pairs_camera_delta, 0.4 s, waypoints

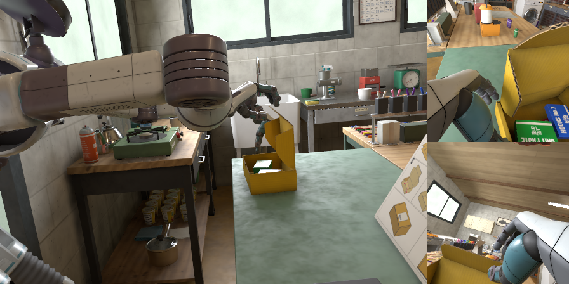R 175 -109 1226, 77 36 52, 52 -84 -18, 35, tips 22 30 153, 30 86 154, 5 86 154. L 229 36 1454, -9 95 -30, -99 -11 -3, 91, tips 21 -2 153, 30 -113 155, 5 -114 155. Base. Camera 1280, -9 -97 -23

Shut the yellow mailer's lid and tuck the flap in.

R: position x=+21 y=-16 z=+20 rotation rx=-5.8 ry=-1.2 rz=+15.4 grip=+29 thumb thumb_x=+0 thumb_y=-15 thumb_z=+0 index index_x=+0 index_y=+14 index_z=+0 middle middle_x=+0 middle_y=+14 middle_z=+0 | L: position x=+3 y=+18 z=+0 rotation rx=+0.6 ry=-0.5 rz=-2.5 grip=-14 thumb thumb_x=-4 thumb_y=-17 thumb_z=+1 index index_x=+0 index_y=+0 index_z=+0 middle middle_x=+0 middle_y=+0 middle_z=+0 | base forward=+0 left=+0 turn_left=+0.0
